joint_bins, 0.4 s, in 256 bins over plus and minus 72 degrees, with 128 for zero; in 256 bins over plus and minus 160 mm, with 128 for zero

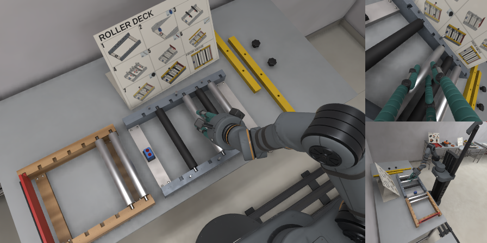R joints 86 -111 37 127 43 -31 84, 530 -29 909, 64 1 -77, 77 1 64, 36. Torso joints 767. Base. Camera 252 252 1783, 32 -23 -92, -49 -87 5

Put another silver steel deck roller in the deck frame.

128 128 128 128 128 128 128 101 128 128 128 128
